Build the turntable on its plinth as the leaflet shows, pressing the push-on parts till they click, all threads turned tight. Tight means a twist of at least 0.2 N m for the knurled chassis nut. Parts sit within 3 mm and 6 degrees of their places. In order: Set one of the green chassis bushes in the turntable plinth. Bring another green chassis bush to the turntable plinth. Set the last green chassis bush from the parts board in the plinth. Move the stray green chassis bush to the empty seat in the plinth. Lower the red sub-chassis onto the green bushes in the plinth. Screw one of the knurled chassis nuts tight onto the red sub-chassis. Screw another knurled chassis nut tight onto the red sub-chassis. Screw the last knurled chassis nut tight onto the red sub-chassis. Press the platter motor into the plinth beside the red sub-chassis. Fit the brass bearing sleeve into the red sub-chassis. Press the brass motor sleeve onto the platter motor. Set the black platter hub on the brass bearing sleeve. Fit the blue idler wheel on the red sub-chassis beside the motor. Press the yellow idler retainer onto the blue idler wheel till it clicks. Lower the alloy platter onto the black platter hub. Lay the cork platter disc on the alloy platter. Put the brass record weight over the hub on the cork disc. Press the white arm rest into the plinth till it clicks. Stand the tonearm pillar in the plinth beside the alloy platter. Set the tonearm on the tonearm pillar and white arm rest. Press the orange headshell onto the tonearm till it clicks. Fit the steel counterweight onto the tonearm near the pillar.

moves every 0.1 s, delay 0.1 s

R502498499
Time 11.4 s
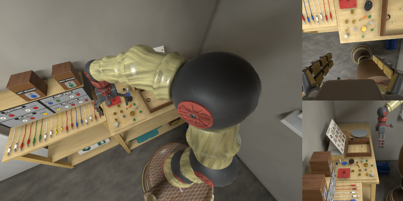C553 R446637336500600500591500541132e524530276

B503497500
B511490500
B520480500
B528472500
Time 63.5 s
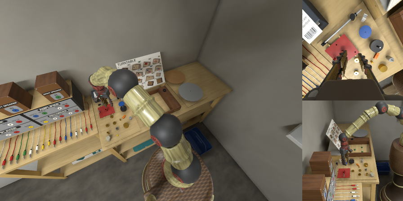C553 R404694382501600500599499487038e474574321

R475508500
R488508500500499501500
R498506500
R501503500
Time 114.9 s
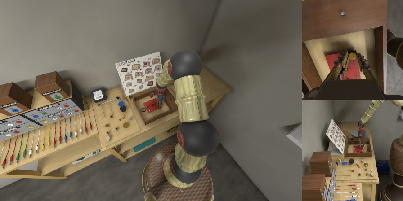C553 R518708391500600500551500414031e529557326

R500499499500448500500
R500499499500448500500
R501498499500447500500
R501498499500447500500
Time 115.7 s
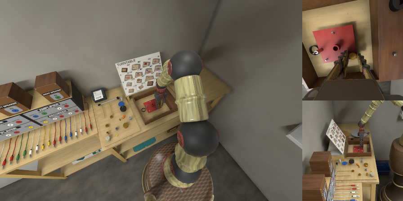C553 R518708391500600501585499552031e529557326

R501498499500448500500
R500498499500448500500
R500498499500447500500
R500498499500447500500
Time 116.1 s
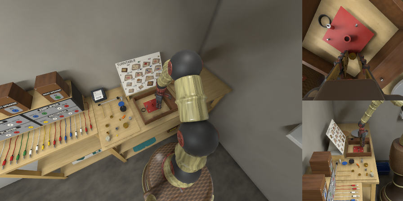C553 R518708391500600501523499597031e529557326

R500498499500448500500
R500499499500448500500
R500499499500447501500
R500498499500459501500
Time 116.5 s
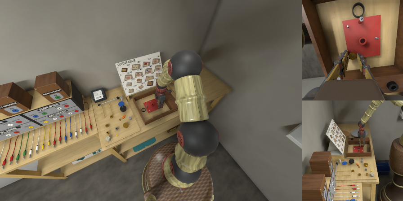C553 R518708391500600500446500584031e529557326

R501498499500481500500
hold
hold
R500499499500500500500
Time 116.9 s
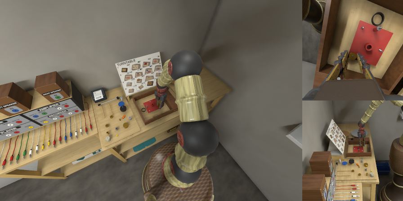C553 R519708391500600500426500567031e529557326

hold
R500498499
R500498499500500500485
hold
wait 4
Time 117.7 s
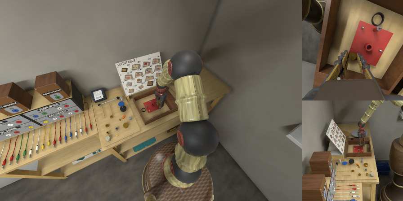C553 R518708391500600500426500567027e529557326

hold
hold
hold
hold
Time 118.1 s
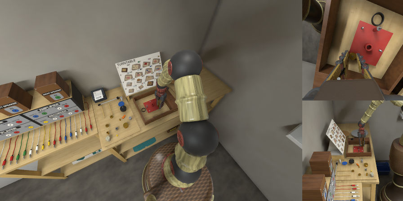C553 R519708391500600500426500567025e529557326

R500498499500512500500
R500498499500533500500
R500498499500548500500
R500499499500552500500
